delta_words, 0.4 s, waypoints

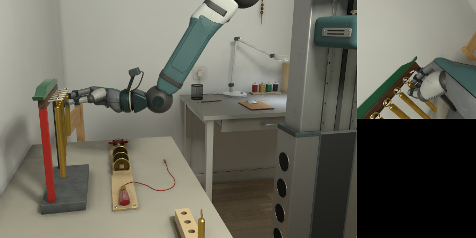R -287 186 909, -80 8 -60, -60 -3 80, 8, tips 15 36 124, 21 58 125, 4 59 125. Base. Camera 1217, 0 25 97, 100 0 0

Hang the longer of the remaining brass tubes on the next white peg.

R left 8 down 2 near 1 close 8t501509497i500495498m500498499 B500500500
